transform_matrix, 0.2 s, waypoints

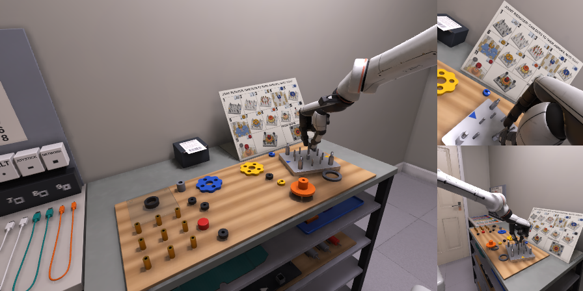R 569 -305 895, 7 -1 -100, 94 -33 7, 0, tips 21 50 176, 23 79 178, 9 64 89, -14 61 79, -31 60 72. Base. Camera 187 414 1257, 71 -56 -42, -65 -76 -8
matrix: 0.332 0.940 0.075 0.569 0.943 -0.332 -0.013 -0.305 0.013 0.075 -0.997 0.895; gripper: 0.000; thumb: 0.021 0.050 0.176; index: 0.023 0.079 0.178; middle: 0.009 0.064 0.089; ring: -0.014 0.061 0.079; little: -0.031 0.060 0.072
base: 0.000 0.000 0.000

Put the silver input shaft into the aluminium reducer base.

matrix: 0.324 0.943 0.074 0.569 0.946 -0.324 -0.012 -0.303 0.013 0.074 -0.997 0.920; gripper: 0.011; thumb: 0.021 0.041 0.176; index: 0.021 0.091 0.178; middle: 0.009 0.061 0.094; ring: -0.014 0.057 0.083; little: -0.030 0.058 0.077
